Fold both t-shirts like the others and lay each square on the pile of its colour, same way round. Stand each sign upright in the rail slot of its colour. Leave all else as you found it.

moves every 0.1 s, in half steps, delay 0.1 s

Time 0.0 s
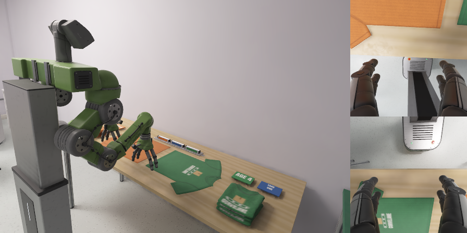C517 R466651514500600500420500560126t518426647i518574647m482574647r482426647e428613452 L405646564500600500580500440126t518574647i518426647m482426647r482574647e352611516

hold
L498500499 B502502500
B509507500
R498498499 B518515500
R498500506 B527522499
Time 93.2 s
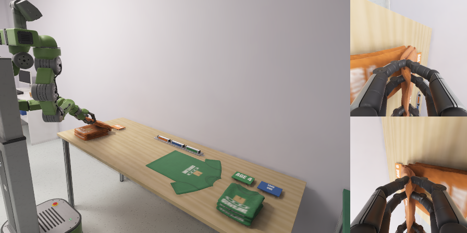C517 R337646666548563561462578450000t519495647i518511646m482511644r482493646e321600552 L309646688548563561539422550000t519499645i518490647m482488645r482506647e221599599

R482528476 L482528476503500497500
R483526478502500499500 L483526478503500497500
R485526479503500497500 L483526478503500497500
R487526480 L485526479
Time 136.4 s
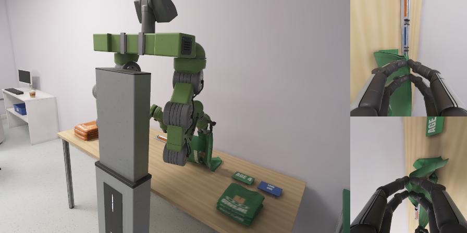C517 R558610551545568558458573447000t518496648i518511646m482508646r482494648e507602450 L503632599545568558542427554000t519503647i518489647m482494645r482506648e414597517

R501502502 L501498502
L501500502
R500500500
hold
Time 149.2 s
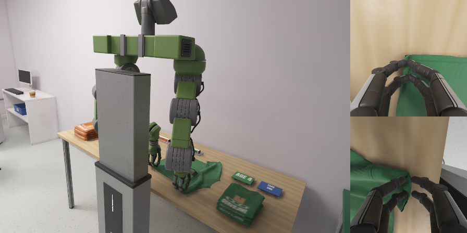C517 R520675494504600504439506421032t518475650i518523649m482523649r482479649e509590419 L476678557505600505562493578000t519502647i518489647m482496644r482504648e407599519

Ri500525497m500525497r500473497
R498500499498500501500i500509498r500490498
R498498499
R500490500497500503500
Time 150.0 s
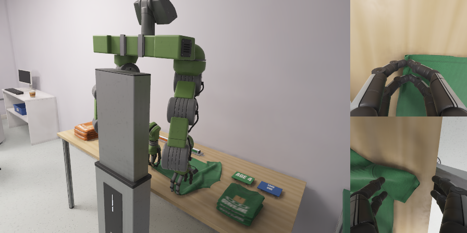C517 R520670493502600501439502421100t518442647i518558647m482558647r482442647e506590419 L476678557505600505562493578000t519502647i518489647m482496644r482504648e407599519

R504472499498500501500
R508482500499502504500
R515494505
R526498516501502502500
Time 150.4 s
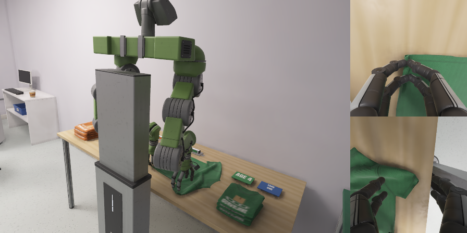C517 R521665493499600501438500422100t518442647i518558647m482558647r482442647e500590420 L477678557505600505562493578000t519502647i518489647m482496644r482504648e407598519

R538498526501502502500
R551500534503502503500
R561500541503502503500
R567498547503504503500
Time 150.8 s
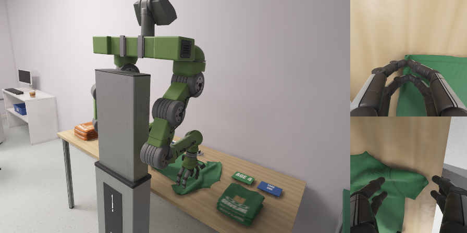C517 R530665499497600503437501423100t518442647i518558647m482558647r482442647e488595432 L476678557505600505562493578000t519502647i518489647m482496644r482504648e407598519

R571498550503504505500
R573500551
R572498553501502502500
R567498549503502503500
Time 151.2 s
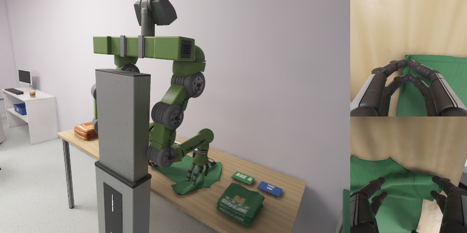C517 R545665510494600505435500424100t518442647i518558647m482558647r482442647e492604451 L476678557505600505562493578000t519502647i518489647m482496644r482504648e407598519

R560498543503502503500
R551498538503502503500
R543500531503504503500
R531502522
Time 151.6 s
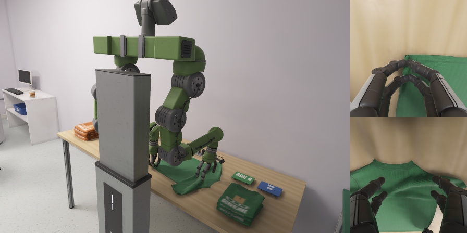C517 R557665519491599507434500425100t518442647i518558647m482558647r482442647e503609464 L477678557505600505562493578000t519502647i518489647m482496644r482504648e407598519

R523502515502502501500
R517506513504502501500
R515512513503502503500 Lt499474483
R514520510
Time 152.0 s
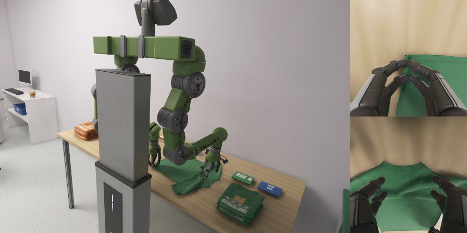C517 R561666522490599509433500426100t518442647i518558647m482558647r482442647e508610468 L477678557505600505562493578000t519502647i518489647m482496644r482504648e407598519

R514524508502500501500
R512528508502500501500
R508528507503502503500
R507530504
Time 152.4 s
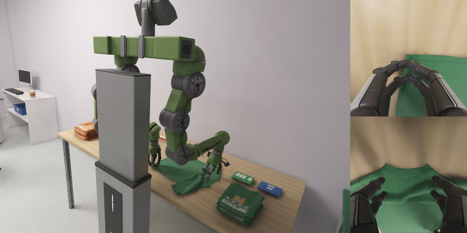C517 R564672524488599510432499426100t518442647i518558647m482558647r482442647e511611471 L477678557505600505562493578000t518500646i518491646m482496644r482504648e407598519

R504528501
R502518501502500501500
hold
hold
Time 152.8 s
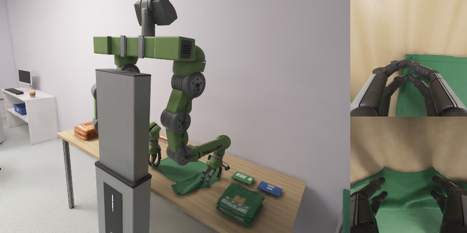C517 R565677525487598511432499427100t518442647i518558647m482558647r482442647e512612472 L477678557505600505562493578000t518500646i518491646m482496644r482504648e407598519

hold
R498502499
R501506498
R501510498
R501510496
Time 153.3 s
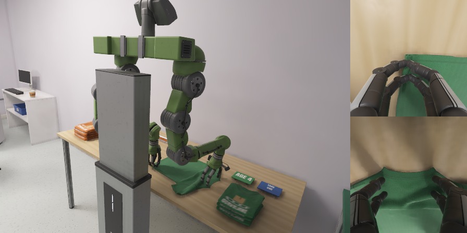C517 R565677525487598512432500427100t518442647i518558647m482558647r482442647e512612472 L477678557505600505562493578000t518500646i518491646m482496644r482504648e407598519

R501510496
R502508499
R503504497
R506502493
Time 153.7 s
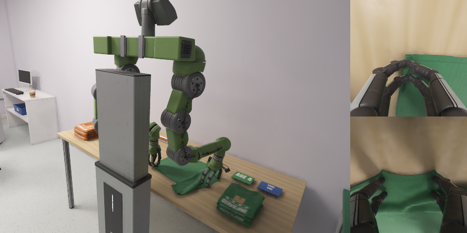C517 R566679525487598512432500427100t518442647i518558647m482558647r482442647e512612472 L477678557505600505562493578000t518500646i518491646m482496644r482504648e407598519

R509502492500498500500t501500499
R509500492
R511500491500498500500
R512502489500498500500
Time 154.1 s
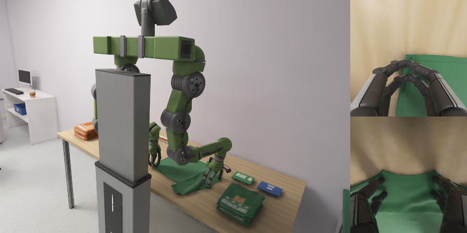C517 R567679523487598512433500426101t519442646i518558647m482558647r482442647e512612472 L476678557505600505562493578000t518500646i518491646m482496644r482504648e407598519

R512500489500496500500
R510500488i500499500
R512500489501498498500
R509500490t500501501
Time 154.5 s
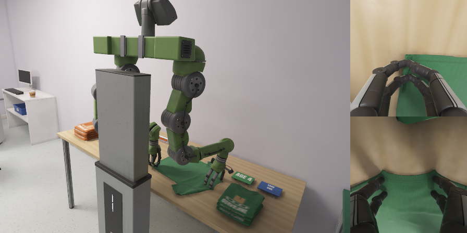C517 R569679521487598511434500425101t519442646i518558646m482558647r482442647e513612473 L477678557505600505562493578000t518500646i518491646m482496644r482504648e407598519

R509500492500498500500
R506502493
hold
R501500498t500499500
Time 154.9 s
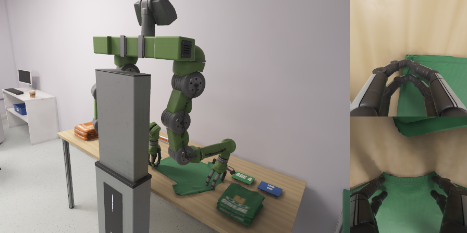C517 R571679519487598511435500424099t519442647i518558646m482558647r482442647e514612473 L477678557505600505562493578000t518500646i518491646m482496644r482504648e407598519

hold
hold
R500492500t500502500i500496500m500497500r500502500e498484499 Le503488503
R498484499499500498500t500508500i500491500m500491500r500508500
R498480501497500497500t500512500i500487500m500488500r500511500
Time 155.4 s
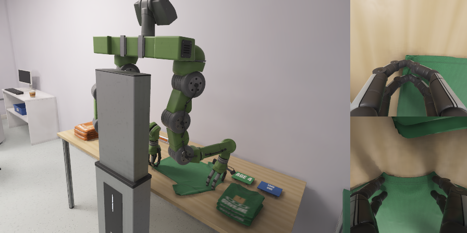C517 R571679519487598511435500424099t519442647i518557646m482558646r482442647e514611473 L477678557505600505562493578000t518500646i518491646m482496644r482504648e407598519

R493480502497500497500i500487500m500488500r500511500
R493476502497502497500t500506500i500488500m500488500r500511500
R491478502497502497500t500504500i500488500m500488500r500512500
R486480504497500495500t500504500i500488500m500488500r500512500
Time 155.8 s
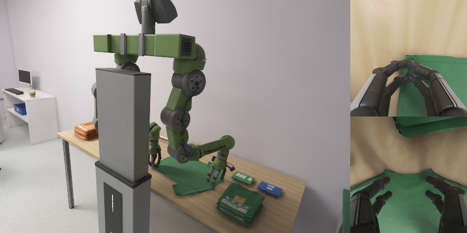C517 R571674519489599509434500425073t519454647i518543646m482544646r482455647e512610473 L477678557505600505562493578000t518500646i518491646m482496644r482504648e407597519

R479480506497500495500t500507500i500489500m500488500r500512500
R467482513495500494500t500508500i500495500m500495500r500506500
R451484517493500494500t500511500i500496500m500495500r500505500
R437484521493500494500t500504500i500499500m500499500r500502500
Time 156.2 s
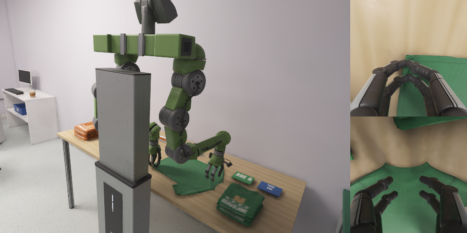C517 R566670521493600507434501425053t519461647i518530646m482531647r482468647e510609470 L477678557505600505562493578000t518500646i518491646m482496644r482504648e407597519

R429484523495500494500t500510498i500483496m500483496r500517496
R428488518495500494500t500503500i500499500m500498500r500503500
R430492511495500496500t500505499i500496499m500496499r500505499
R438496498497500497500t500501501i500507502m500506502r500494502
